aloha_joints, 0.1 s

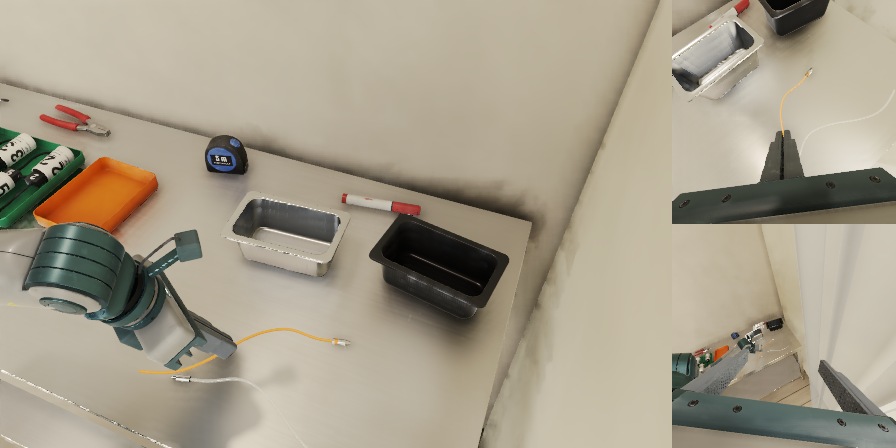R joints 105 32 -57 136 -83 66 65, 376 56 625, 20 76 -62, 83 -46 -31, 128. L joints -34 25 35 123 -160 84 46, 264 621 29, 22 36 -91, 85 -53 0, 2. Torso joints 887. Camera 563 323 650, -28 64 -71, 92 39 -2
[-0.590, 0.441, 0.609, 2.149, -2.785, 1.465, 0.797, 0.01, 1.838, 0.550, -0.993, 2.378, -1.450, 1.147, 1.132, 1.00, 0.887]

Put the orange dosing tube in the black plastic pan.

[-0.635, 0.523, 0.691, 2.224, -2.647, 1.518, 0.739, 0.00, 1.838, 0.550, -0.993, 2.378, -1.451, 1.147, 1.132, 1.00, 0.888]
